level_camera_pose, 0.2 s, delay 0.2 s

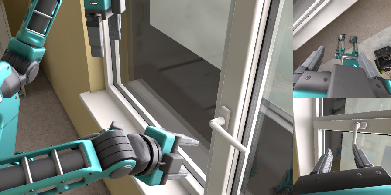R 77 455 479, 62 55 55, 32 -83 46, 56. L -96 300 705, 0 100 0, -29 0 -96, 94. Camera 1551, 0 54 84, 100 0 0
R519614370562555555532417546056 L476575426500600500471500404094

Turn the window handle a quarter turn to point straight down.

R536618377576529557519405523056
